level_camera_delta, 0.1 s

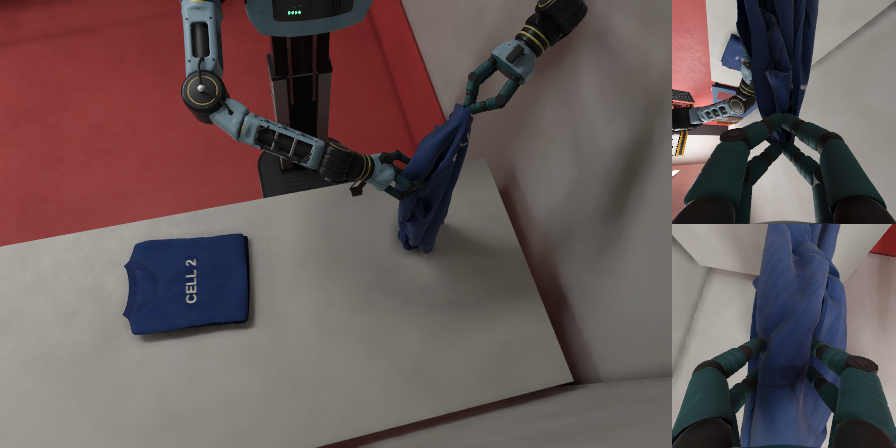R 230 966 514, 86 50 10, -22 20 95, 40, tips 19 -27 131, 19 29 131, -19 31 131, -19 -29 131. L 312 732 555, -60 57 -56, 68 0 -73, 0, tips 19 3 131, 19 -6 132, -19 -9 133, -19 5 133. Base. Camera 1362, 5 93 38, 100 -5 0

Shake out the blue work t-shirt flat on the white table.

R500500500500500500490t500505500i500494500m500494500r500506500 L500500500t500475483i500538471m500540471r500461470 B500500500
